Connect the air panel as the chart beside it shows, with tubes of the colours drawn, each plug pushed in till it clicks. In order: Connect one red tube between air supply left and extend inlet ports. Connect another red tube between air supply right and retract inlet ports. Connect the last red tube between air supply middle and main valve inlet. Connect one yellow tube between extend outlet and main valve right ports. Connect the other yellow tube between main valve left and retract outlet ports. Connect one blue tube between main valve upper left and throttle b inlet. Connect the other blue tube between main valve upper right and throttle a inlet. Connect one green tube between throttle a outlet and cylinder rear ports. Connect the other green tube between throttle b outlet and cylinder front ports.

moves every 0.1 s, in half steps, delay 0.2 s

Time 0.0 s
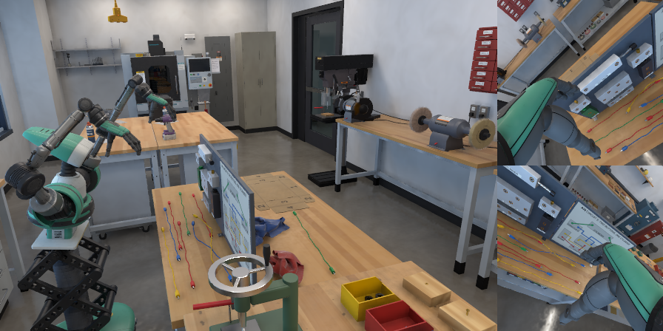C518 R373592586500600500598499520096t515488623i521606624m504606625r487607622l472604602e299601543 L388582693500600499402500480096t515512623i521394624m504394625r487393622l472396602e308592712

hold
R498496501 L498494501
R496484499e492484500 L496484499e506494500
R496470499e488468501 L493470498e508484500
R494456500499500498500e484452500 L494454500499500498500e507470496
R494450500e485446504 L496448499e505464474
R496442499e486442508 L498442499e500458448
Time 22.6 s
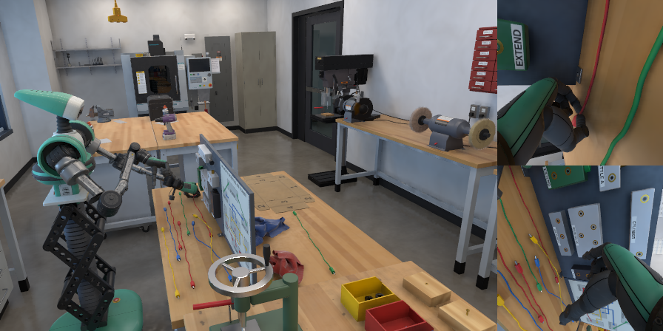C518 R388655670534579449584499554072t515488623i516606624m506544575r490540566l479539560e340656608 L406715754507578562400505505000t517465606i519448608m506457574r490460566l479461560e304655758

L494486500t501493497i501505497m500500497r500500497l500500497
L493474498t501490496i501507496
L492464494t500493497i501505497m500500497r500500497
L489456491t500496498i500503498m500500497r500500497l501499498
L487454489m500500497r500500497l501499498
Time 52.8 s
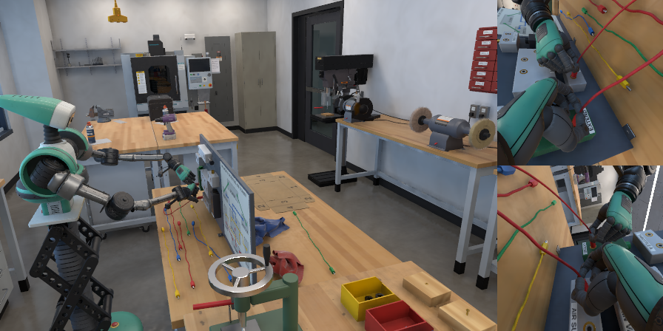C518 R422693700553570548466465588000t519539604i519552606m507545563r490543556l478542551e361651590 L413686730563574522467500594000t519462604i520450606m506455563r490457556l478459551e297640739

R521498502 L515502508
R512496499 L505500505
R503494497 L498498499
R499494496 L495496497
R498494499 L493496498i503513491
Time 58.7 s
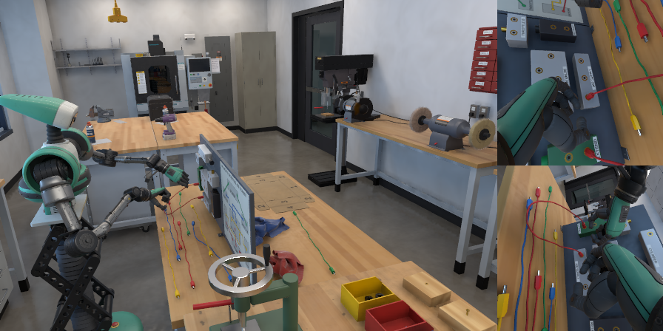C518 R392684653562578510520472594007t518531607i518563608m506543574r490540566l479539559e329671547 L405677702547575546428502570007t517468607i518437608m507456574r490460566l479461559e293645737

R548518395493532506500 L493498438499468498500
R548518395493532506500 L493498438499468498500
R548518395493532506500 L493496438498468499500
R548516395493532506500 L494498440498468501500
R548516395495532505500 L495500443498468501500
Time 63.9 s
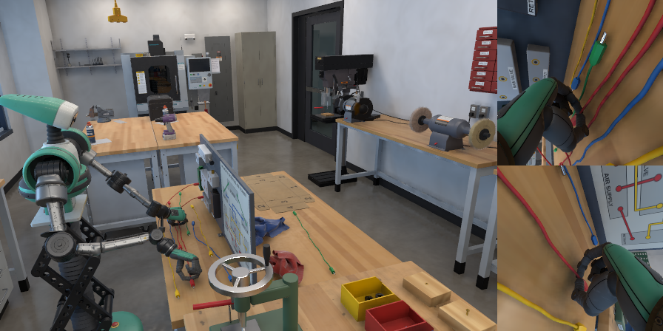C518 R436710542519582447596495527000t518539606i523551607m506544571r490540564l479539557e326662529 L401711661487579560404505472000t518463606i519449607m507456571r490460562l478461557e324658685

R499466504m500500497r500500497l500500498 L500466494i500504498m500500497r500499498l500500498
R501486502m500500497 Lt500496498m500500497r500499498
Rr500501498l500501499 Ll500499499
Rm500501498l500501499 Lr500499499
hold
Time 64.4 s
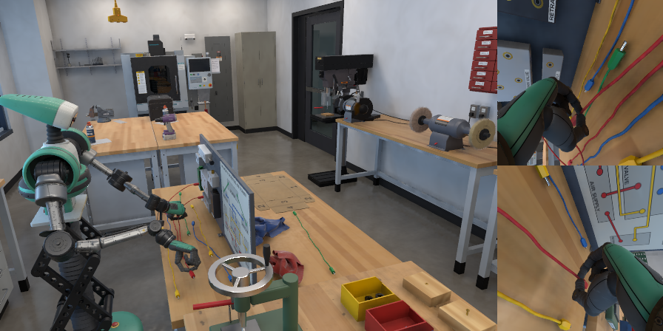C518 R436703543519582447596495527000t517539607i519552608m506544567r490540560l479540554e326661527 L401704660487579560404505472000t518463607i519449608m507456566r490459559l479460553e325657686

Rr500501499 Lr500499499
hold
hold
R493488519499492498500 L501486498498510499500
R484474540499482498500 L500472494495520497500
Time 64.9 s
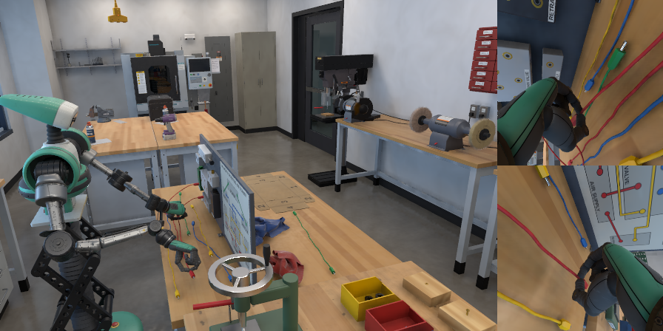C518 R436703543519582447596495527000t517539607i519552608m506545565r490542558l478541553e327661527 L401704660487579560404505472000t518463607i519449608m507456566r490458558l478459553e326657686

R476460563497472497500 L500456492493530496500
R471452574495466497500 L498450492493536496500
R469448581495462497500 L500446492490540494500
R468446579498462499500i501495497 L500446492490540494500
R470450581498462499500t501506497m500500499r499501499l500501499 L502446493490540494500e488484561
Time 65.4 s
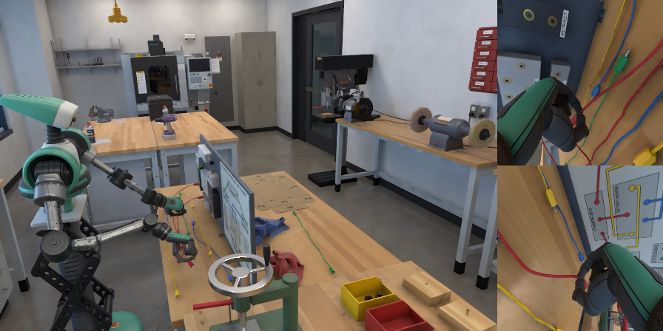C518 R432695556532580450589494546000t517539607i519552608m506545565r490542558l478541553e324657523 L402696658502582558400507494000t518463607i519449608m507456566r490458558l478459553e323657697

R470450581498462499500i501494496m500500498 L504448499493540496500t500495498
R475452584497460497500i501495497r500501498 L505452505491540496500t500494497i501505497m500500499l500500499
R478452587497460497500t501506496i501494496l500500499 L505452511491540496500i501506497m500499498r499499499
R482456594497460497500t501507496i501493496 L504454515490538494500i501505497r499499498l500500498
R487456595495458497500i501494496 L508456521492536494500i501506497m500499498
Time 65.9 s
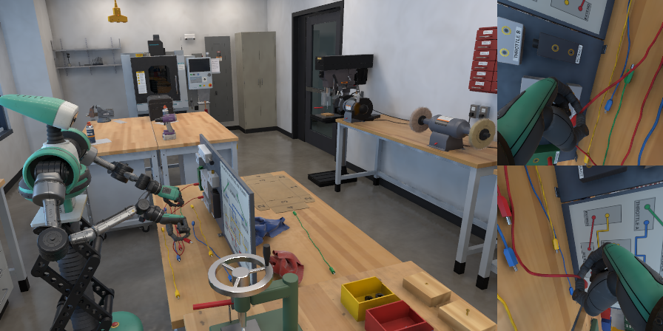C518 R425681580550578462565494575000t517539607i519552608m506545563r490543557l478542552e328652520 L404682657526586544406512531000t518463607i519449608m507456565r490458558l478459552e319652712

R489458596495458497500i501493496 L509458525493536496500t501493496i502507496
R492458598497458497500t501508496 L510460528491538496500t501492496
R492460600498458499500t502509495i502492495 L510464530491538496500t501491496i501508495
R494462597498458499500m500501499 L513470532491538496500e473460551
R500472591497460497500 L516476529493538496500e477458546
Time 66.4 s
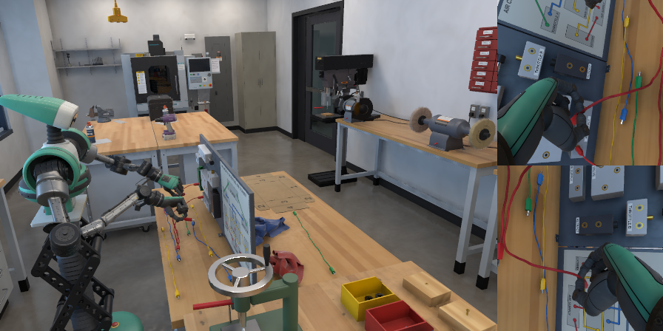C518 R424672602562576478538496592000t517539607i519552608m506545563r490543556l478542551e339651525 L406672662540587529419519555000t519463606i524450608m507455563r489457556l478459551e312646727

R509484587497460497500 L523482529491538496500t501492496e482458538
R522502579498466499500 L532492533491540496500
R534516570499472498500 L541498536490540494500
R540532562499476498500 L547510537490540494500
R544536554499478498500 L551518534491538496500
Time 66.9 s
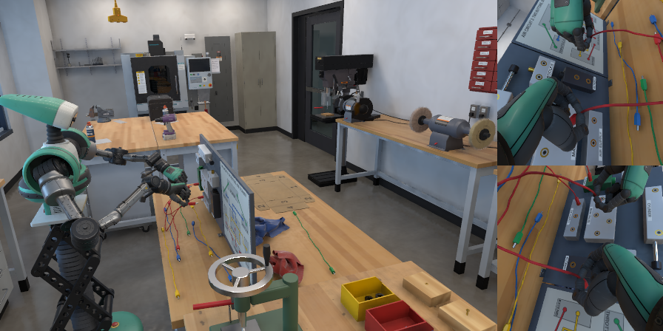C518 R426668625567574496506499600000t517539607i519552608m506546562r490543556l478542551e351652537 L413667669549587507442527577000t518462606i519449608m507455563r489457556l478459551e309635735

R537532544499482498500 L544516525491532496500
R529524531499486498500 L531512514493524498500
R514512515 L514506506
Rt501506497i501494497 L502502501499504498500
R498500499500500500500t501504498i501496498 L498500499t500495498i501505497
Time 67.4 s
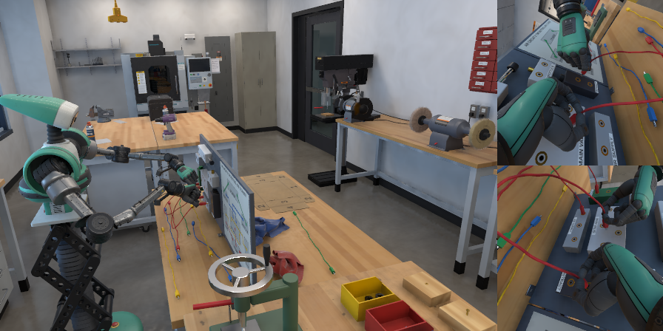C518 R436675637568573506490500599000t517539607i519552608m506546562r490543556l478542551e356652546 L424671675552585488464534587000t518462606i519449608m507455563r489457556l478459551e314636731

Rm500499501r500500501l501500501 Lt500496498i501504497m500500501
R500500500m500499502 Lm500501501r500500501l501500501
Lm500501502
hold
Rm500500501 Lr500500501
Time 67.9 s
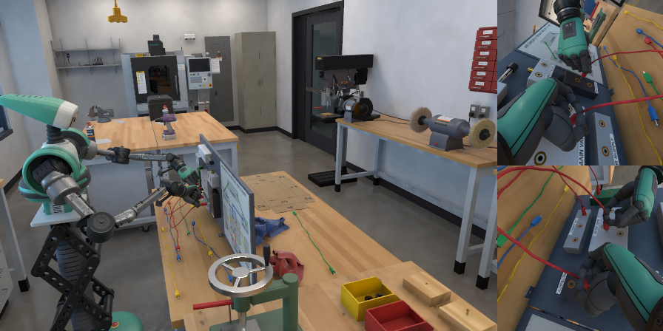C518 R436675637568573507490500599000t517538607i520552608m506545564r490543557l478542552e356652546 L424671675552584488465534587000t518462606i519449608m507455564r490458557l478459551e314636731

R499498498
Rr500500501 Ll500500501
hold
hold
hold
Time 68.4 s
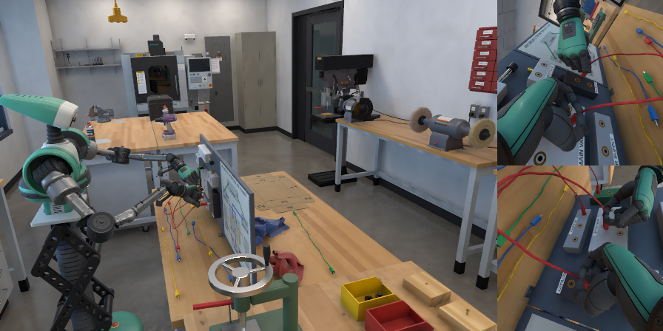C518 R436675637568573507490500599000t517538607i520552608m506545565r490543558l479542552e356652546 L424671675552584488465534587000t518462606i519449608m507456565r490458558l478459552e314636731

hold
hold
R500508500 L500520494
R501518502 L504544484499498502500
R499526502 L505562480499494502500
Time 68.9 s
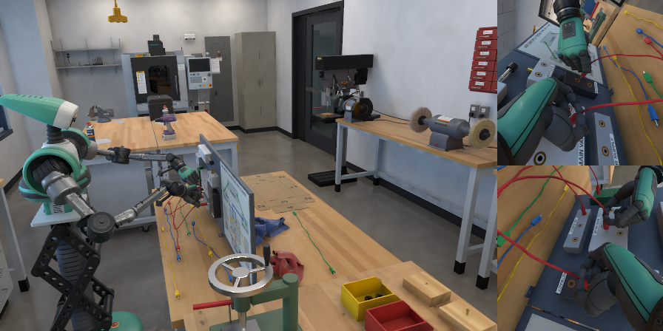C518 R436675637568573507490500599000t517538607i520552608m506545565r490543558l479542552e356652546 L424671675552584488465534587000t518462606i519449608m507456565r490458558l478459553e314637731

R499526502 L507562479499494502500
R499526502501502502500 L504562478501494502500
R499526502 L506560478501494502500
R501522502 L505552482501494502500
R501516502 L505542488
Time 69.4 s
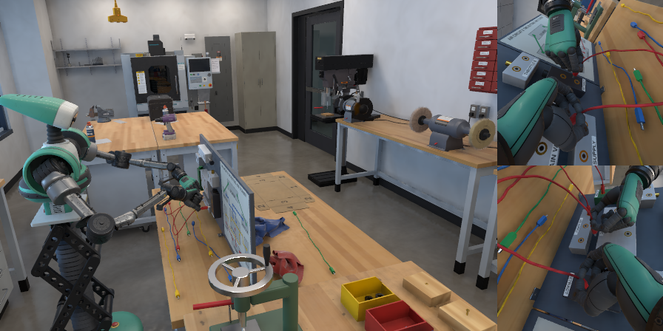C518 R436682637567574506491500600000t517538607i520552608m506545565r490543558l479542552e355654547 L425686670551586490460534585000t518462606i519449608m507456565r490458558l478459553e316643725

R505508503 L507522494500498500500
R509504504 L510510499
R512500505 L513500503
R514498505 L514500506
R516498504 L514498505
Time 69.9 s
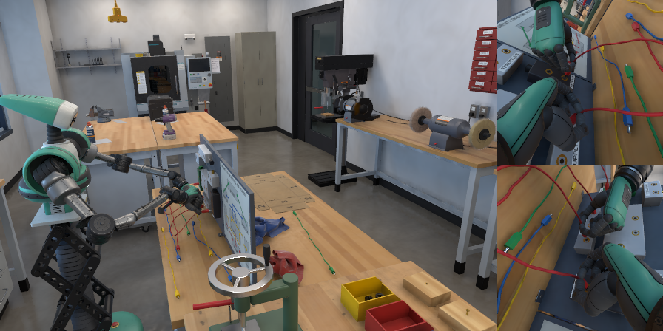C518 R437685638567574506491500600000t517538607i520552608m506545565r490543558l479542552e355655549 L427694668550586491458533584000t518462606i519449608m507456565r490458558l478459553e317645721

R516498504 L514498505
L511498503
Rt501506497i501495497m500500499r499500499 Lt500495498i501505497
Rt501507497i501494497 Lm500500499r500500499l500500499
R507502502m500500498r500500498l500500499 Lt500494497i501506496
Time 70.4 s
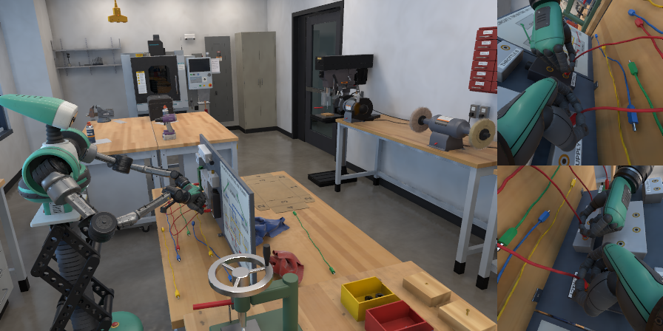C518 R439684638567574506491500600000t517538606i520551608m506545565r490543558l479542552e357654550 L429693668550586491458533585000t518462606i520449608m507456565r490458558l478459553e319646719

Rt501508496i500493496 Lt500493497i501507496m500499498r500499498
Rt501509496i500492496r500501499 Lt500492497l500500499
R507500502t501510495i501491495 Lt500490496i501509495
R511502503t502515492i503488492 L510502506t502486492i503513491l501500500
R514502505i503487491 L512504507l501500500
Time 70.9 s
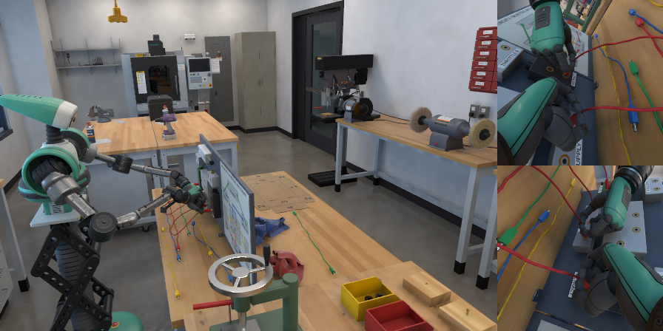C518 R439685639567574506491500600000t517538606i519551607m506545563r490543556l478542551e357654550 L429693668550586491458533585000t518462606i519449608m507455563r490457556l478458551e319646720

R519502503 L517504508
R520504505 L519504509
R524504504r500500499 L520502511
R528504505 L523502514
R533504505 L527504515
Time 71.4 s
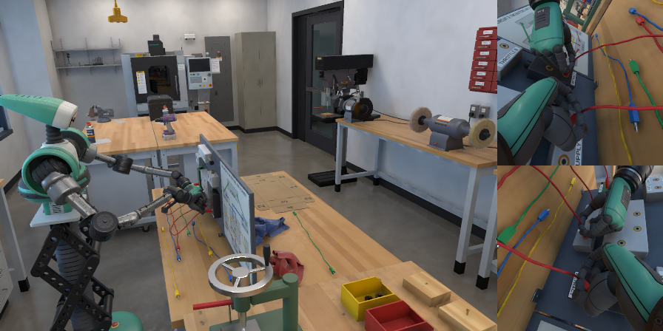C518 R440685639567574507490500600000t518539606i519551607m506545563r490543556l478542551e357654552 L430694669550586491459533585000t518462606i520450607m507455563r490457556l478458551e320646718

R533504507 L530506517498498501500
R533506505 L532506518
R530506504 L531504521
R532508504 L530504519
hold
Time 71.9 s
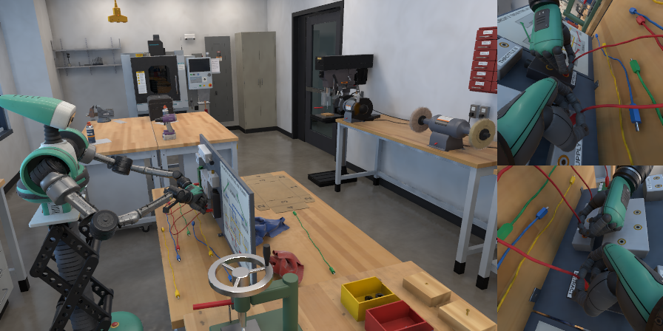C518 R442685640567574507490500600000t518539605i520551606m506545563r490543556l478542551e358654554 L432694669551586490459534584000t518462605i520450606m507455563r490457556l478458551e322646715

R525506501i502488493 L520506513e503492503
R515502500 L511504509
R506502498 L504502505
R497500497 L494500502
R493498496 L492498500
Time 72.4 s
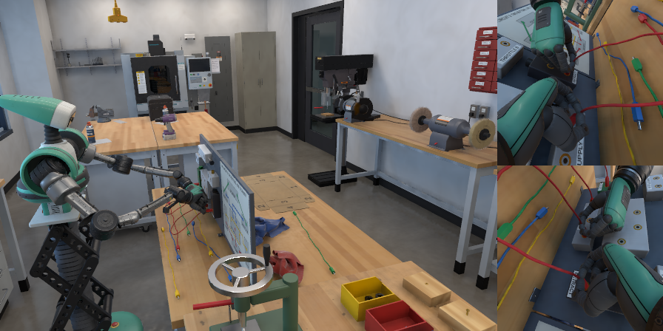C518 R442685640567574507490500600000t518539605i520551606m506545563r490543556l478542551e358654552 L432694669551586490458534584000t518462605i520450606m507455563r490457556l478458551e321645718

R493498498 L491498498
R493498498t501511494i501490494 Lt501489495i502510494l500500499
Rt501507496i501494496m500501499 L493498498t501489494i502510493
Ri501493496 Lt502487493i503512492
Rt501509495i501491495 Lt502486491i503513490
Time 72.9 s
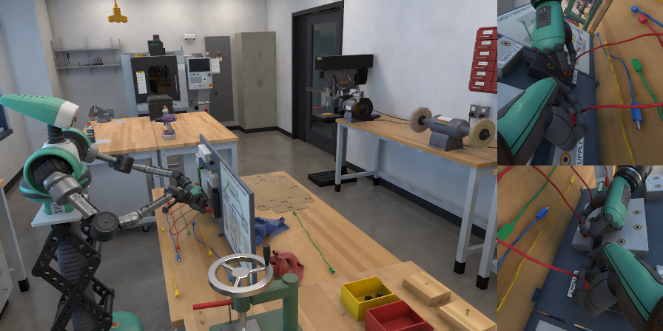C518 R441685639567574506491500600000t518539607i520551608m506545563r490543556l478542551e357654551 L431694669550586491458534584000t518462606i519450608m507455563r490457556l478458551e320645719

Rt501511494i500490494
R496498499t501510494i499491494m500499501r500500501 Lt502487492i503512491l500500501
Rt501503497i501499497m500500502r500500503l500500502 L495498497t501494496i501503496m500502503r500502503l501502502
R498498501t501495499i499507499m500497508r500496505l501498507 L498498499t500503499i499493499m499501508r500502507l501502505
R500498500t500492501i497511500m500499508r500498508l501498505 Lt500507501i499488500m499501507r500502508l501502507
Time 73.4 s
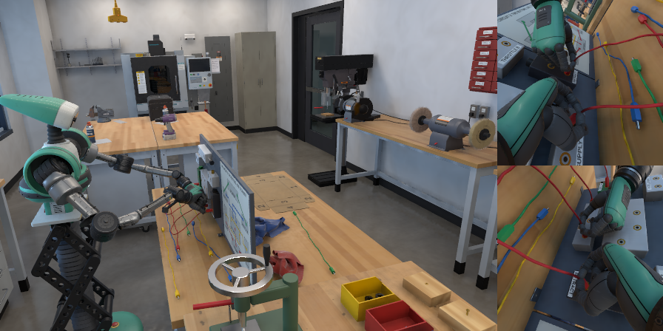C518 R441685639567574506491500600000t517539607i520551608m506545562r490543556l478542551e357654551 L431694669550586491458534584000t518462606i519449608m507455563r490457556l478459551e320645719

R494488500t501492501i498511500m500500506l500499503 L491488498t500509501i498488500r500501506
R484470500i499506500m500500503r500500504l500500502 L482468503i499493501m500500502r500501503
R470462496500504500500t500498499m500500502r500500502 L468458513502494499500t500502500i500498500m500500502r500500502l500500502
R455470486501512502500t500500499i500499500m500500502 L454464527504484501500m500500502
R440488471502522501500m500500502r500500501l500500502 L438480538507474504500t500499500i500501500m500500502r500500501
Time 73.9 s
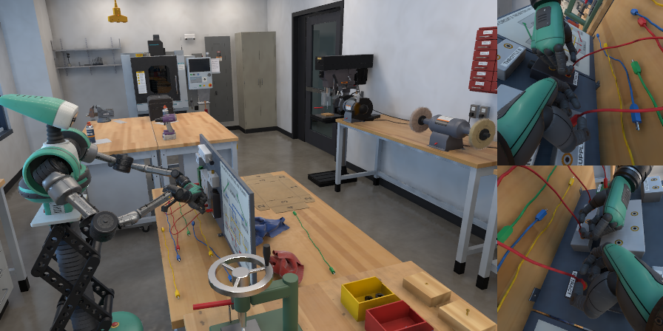C518 R439681639567574506491500600008t518531607i518563607m506543571r490540565l478540557e357654550 L429690670550586491458534584008t517470607i518436608m506456571r490460565l479461558e317643724

R428502458503532503500m500500502 L427490545508466506500m500500502
R424512450503536503500 L422496547508462506500m500500502
R426518450505538503500e433534467 L423500550510460506500
R438522455505538503500e434534479 L425500552509460504500
R454522461503538503500e444532493 L426498554509460504500
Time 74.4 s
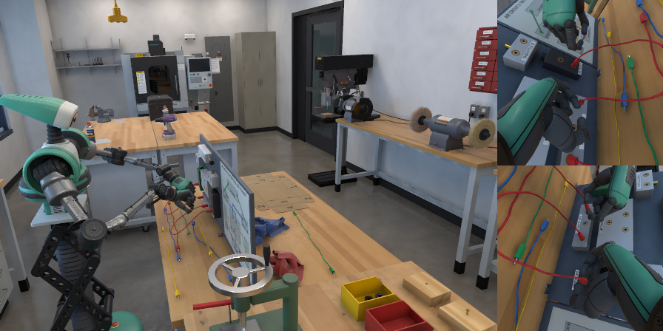C518 R423680630566575492514498599007t518531606i518563608m506543574r490540566l478540560e344659539 L412686681547588508437527573007t518469607i518437608m506457574r490460566l478461559e301640737

R468520465503538503500 L424500554510458506500
R475520470503538503500 L424500556510458506500
R482518472503538503500 L426502554510460506500
R487520475503536503500 L426502554510460506500
R489520476503536503500 L430504555510460506500
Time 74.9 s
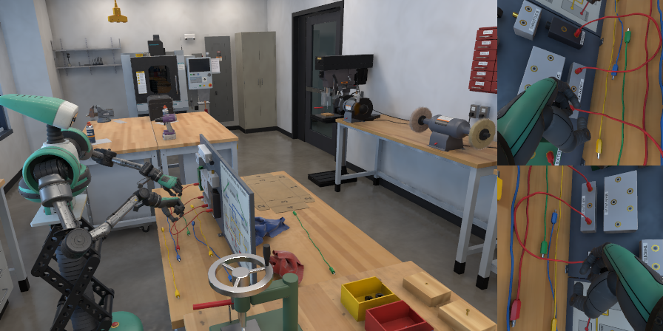C518 R412686619557578473548495588007t518531606i518563608m506543574r490540566l478540560e332667540 L391686696536588532414518547007t518469607i518437608m506457574r490460566l478461559e284641742

R494522477503538503500 L436506561510460508500
R496522478503538503500 L445512565510460508500
R497524482503538503500 L458518572510458508500
R498526484503536503500 L469524577510458508500
R498530484503536503500 L479528581510460508500
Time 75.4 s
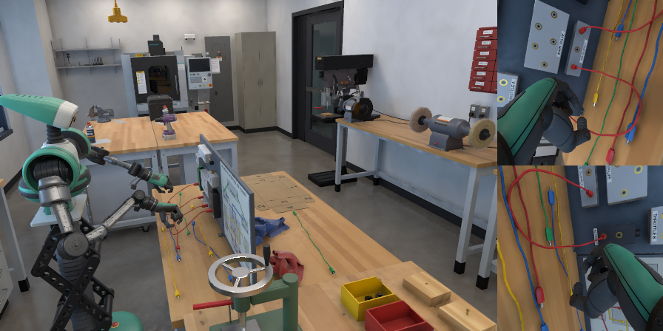C518 R410691613545580461571494570007t518531606i518563608m506543574r490540566l478540560e326672547 L376687710520586547403512520007t518469607i518437608m506457574r490460566l478461559e275639744

R500532485503536503500 L486532583510460506500
R501534489503538503500 L491534581510460506500e515512494
R504534493502536501500 L499540565510462506500
R505534496502536501500 L508548535509468504500
R505530496502530501500 L511554503507474504500
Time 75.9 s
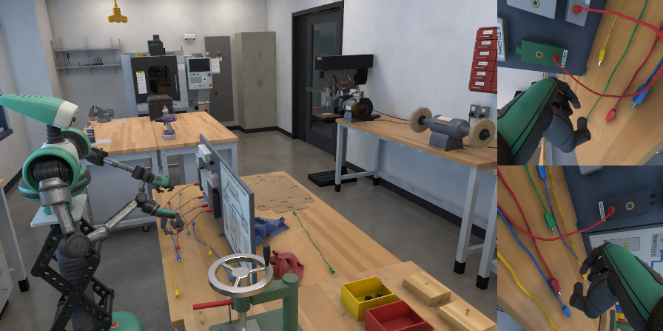C518 R409700609527583451591494540007t518531606i518563608m506543574r490540566l478540560e323676557 L371696732495581558402506483007t518469607i518437608m506457574r490460566l478461559e277642743

R503522497502524501500 L511548480505482503500
R503514497502516501500 L510534475502490501500
L505516482
hold
hold
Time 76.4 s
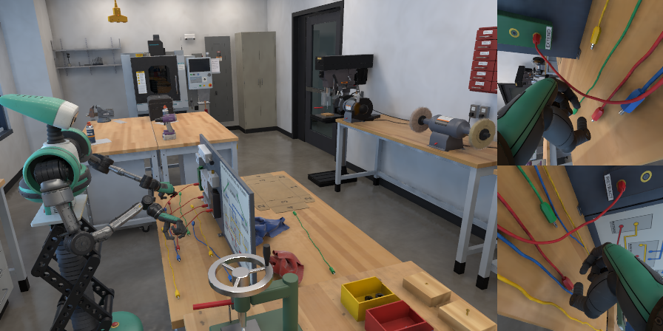C518 R410705608517584448597495523007t518531606i518563608m506543574r490540566l478540560e324678564 L373706730485579560405505469007t518469607i518437608m506457574r490460566l478461559e284651736

R498500501
hold
hold
R504514501 L501516496
R507530502 L504532491
R505536505500502500500 L504538491
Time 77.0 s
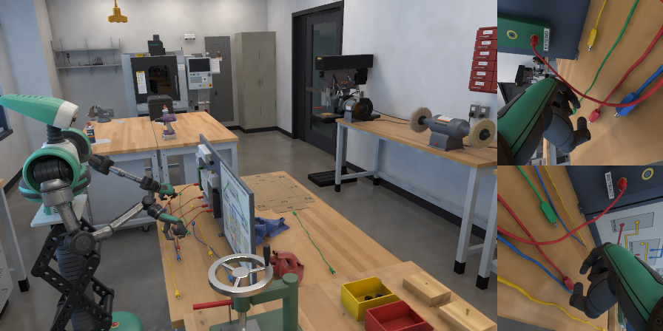C518 R410706609517584448597495523007t518531606i518563608m506543574r490540566l478540560e323678564 L373707730485579560405505469007t518469607i518437608m506457574r490460566l478461559e284651736

R502532501t500502500i500498500 L503532495t500498500i500503500
R501526502500500500500t500505500i501495500 L500528500t500495500i501505500
R498524501 L499524498
R498514501i501495500 Li501505500
Rt501498500i500495500 L500504500i500505500
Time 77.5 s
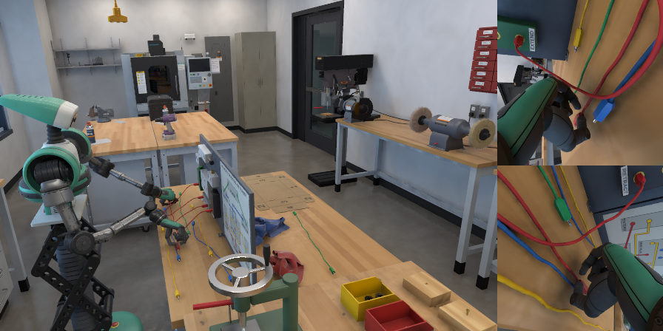C518 R410714609517584448597495522002t517534606i519559608m506543574r490540566l478540560e323678565 L374715729485579560405505469001t517465606i519441608m506457574r490460566l478461559e285654733

Rt501496501i500495500 L501504502501500502500t501499500i500505500
Ri500495500 Lt500498500i500505500
Ri501495500 Lt501497500i501505500
Ri501495499 Lt501502500i501505500
Ri501495499 Li501505499
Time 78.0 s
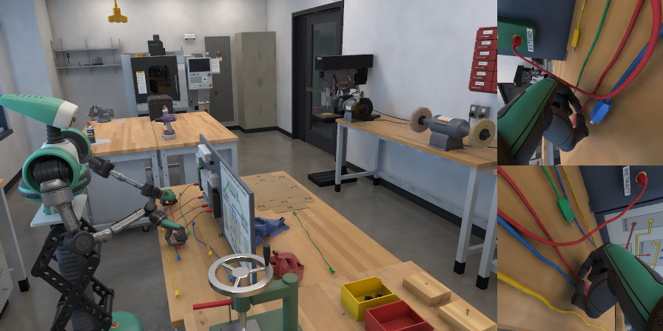C518 R410714609517584448597494522000t516533605i519552608m506543574r490540566l478540560e323678565 L374715729485579560405505470000t517463607i519446608m506457574r490460566l478461559e286654733

Rt502501501i500499499 Li500505499
Rt502504500i501496498m500500498r500500498l501500498 Li500505499
R499504498t502507498i501494495m500500497r500500497 L496504499t500498499i500502499
R499496498t502507498i501493495m500500497l501500497 L496496499t500494498i501504497m500500498r500500498l501500499
R500486500t502507498i501492495m500500497r500500497 L498486501t501491496i502507495m500500497r500500497l501500497
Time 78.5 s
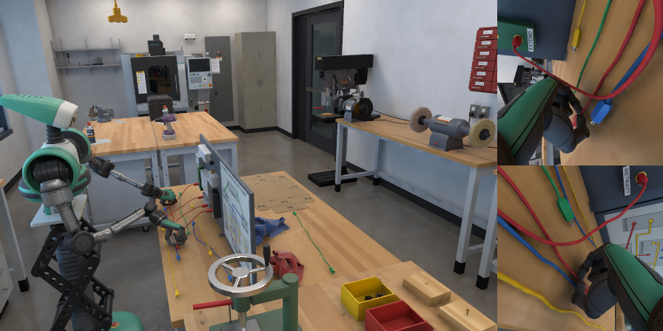C518 R410714609517584448597494522000t516535605i520550608m506543572r490540565l479540558e323678565 L374715729485579560405505470000t518466606i519449608m506456574r490460566l478461559e286654733

R501474502t502505498m500500497r500500497l501500498 L502474499i501506496m500500497
R501466504t502503500i501495497m500500497r500500497l500500498 L501464498t500495498i501504498m500500497r500500497
R497458505i501495497m500500497r500500497l500500498 L500456494t500496499i501503499m500500497r500500497l501499498
R498452507m500500497l500500498e514496505 L502454491m500500497l501499498e505486511
R498466507r500501498l500501498 L502468493m500500497r500500497l500500498
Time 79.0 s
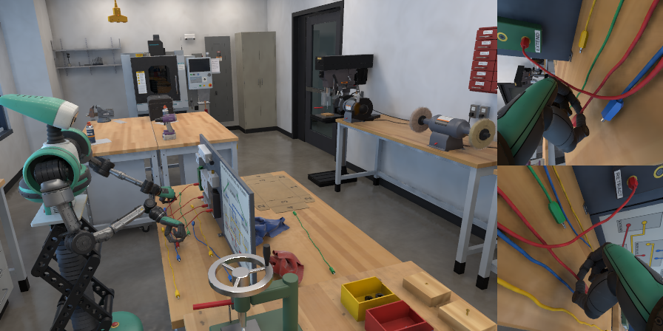C518 R410706610517584448597495522000t516536605i520550608m507544567r490540560l479540555e324678565 L374707728485579560405505470000t518464606i520449608m506456569r490460562l479461556e285653734

R501486502m500501498 L501486498m500500497l500500498
R500500500m500501499 Li500504497r500499498l500499498
Rr499501499 Lm500499498
hold
Li501504498r500499499
